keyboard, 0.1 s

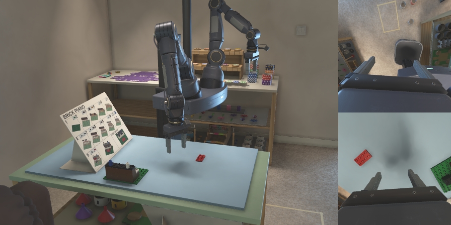R 16 628 1396, 0 100 0, -79 0 -62, 76. L 500 402 2024, 0 100 0, -57 0 -82, 110. Base. Camera 719, -1 31 95, 100 3 0

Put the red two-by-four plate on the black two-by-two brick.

R> d26 f4 w9 q7
